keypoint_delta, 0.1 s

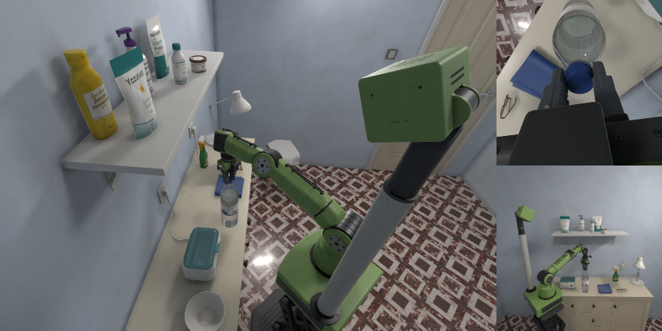R -57 768 801, -1 100 1, -69 0 -73, 30. Camera 1081, 3 65 76, 100 -4 0

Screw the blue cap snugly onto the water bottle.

R498517501482499476523499521
